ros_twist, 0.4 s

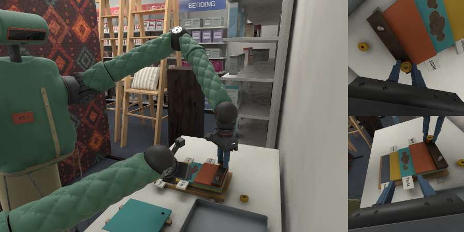R 691 251 96, -22 73 -64, 96 28 0, 60. L 756 445 79, 0 -1 -100, -88 47 0, 27. Camera 1125 -296 530, -61 73 -30, 77 64 -1

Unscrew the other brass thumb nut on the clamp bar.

right_twist: {linear: {x: 0.000, y: 0.000, z: 0.000}, angular: {x: 0.00, y: 0.00, z: 0.00}}
right_gripper: {position: 0.060}
left_twist: {linear: {x: 0.000, y: 0.001, z: 0.000}, angular: {x: 0.02, y: 0.01, z: 2.07}}
left_gripper: {position: 0.000}
